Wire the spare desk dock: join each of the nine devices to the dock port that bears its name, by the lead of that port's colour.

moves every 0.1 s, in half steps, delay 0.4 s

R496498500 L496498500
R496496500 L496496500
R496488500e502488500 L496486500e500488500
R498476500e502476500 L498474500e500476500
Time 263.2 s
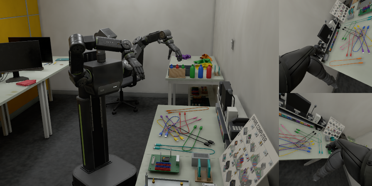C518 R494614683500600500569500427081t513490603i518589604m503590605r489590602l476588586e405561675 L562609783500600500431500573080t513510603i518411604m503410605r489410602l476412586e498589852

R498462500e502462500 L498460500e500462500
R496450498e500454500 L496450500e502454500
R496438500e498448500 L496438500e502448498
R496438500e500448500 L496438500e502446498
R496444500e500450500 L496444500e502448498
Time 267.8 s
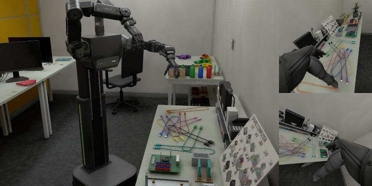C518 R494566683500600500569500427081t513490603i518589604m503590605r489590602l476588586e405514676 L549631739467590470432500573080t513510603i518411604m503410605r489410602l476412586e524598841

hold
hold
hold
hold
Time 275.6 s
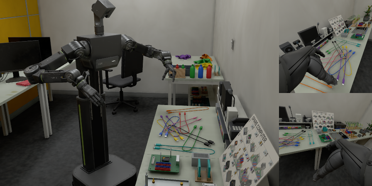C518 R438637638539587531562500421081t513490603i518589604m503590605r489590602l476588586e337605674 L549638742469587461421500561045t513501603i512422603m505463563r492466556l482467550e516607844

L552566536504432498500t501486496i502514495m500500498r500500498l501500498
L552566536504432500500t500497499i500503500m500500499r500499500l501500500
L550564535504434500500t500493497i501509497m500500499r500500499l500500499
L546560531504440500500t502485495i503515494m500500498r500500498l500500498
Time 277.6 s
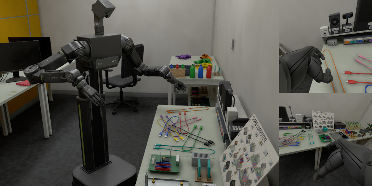C518 R438637638539587531562500421081t513490603i518589604m503590605r489590602l476588586e337605674 L573667757515589457405500468019t514482591i514439591m505463562r492466556l482467550e498637829

B503497500
B508493501
B513487502
B518482503
B523478503
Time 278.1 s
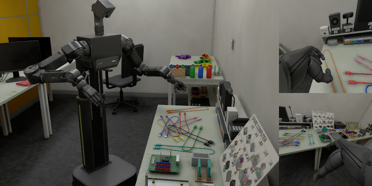C518 R438636638539587531562500421081t513490603i518589604m503590605r489590602l476588586e337605673 L573667757515589457405500468019t514482591i514439591m505463562r492466556l482467550e498637829

R498502496 B527474504
B531469505
B535465505
B539462505
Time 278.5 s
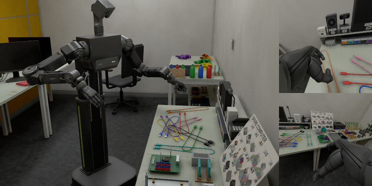C518 R438636628539587531562500422081t513490603i518589604m503590605r489590602l476588586e338605663 L573667748515589457406500467019t514482591i514439591m505463562r492466556l482467550e498637819

B543459506
B546456507
B548454507
B549452507
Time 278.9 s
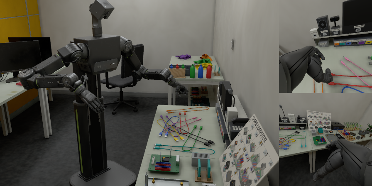C518 R440636604539587532564500423081t513490603i518589604m503590605r489590602l476588586e339605641 L573667727516589458406500465019t514482591i514439591m505463562r492466556l482467550e497637799

B551450507
B552449507
B552449507
B552450508
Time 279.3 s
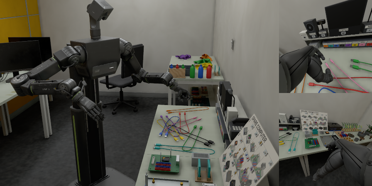C518 R443637579538587533565500424081t513490603i518589604m503590605r489590602l476588586e342605610 L573667704516589458407500464019t514482591i514439591m505463562r492466556l482467550e496637772

B552451508
B551451507
B549452507
B546455507
